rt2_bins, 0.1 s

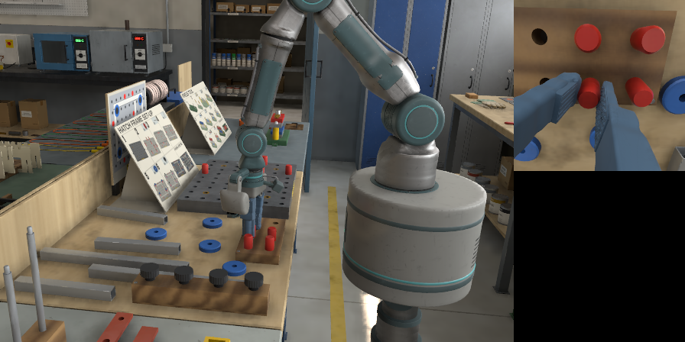R 382 204 52, 0 -1 -100, -4 100 -1, 22. Base. Camera -126 1266 598, 40 -86 -31, -90 -43 2

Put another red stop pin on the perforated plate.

0 129 126 143 128 128 128 220 128 128 128
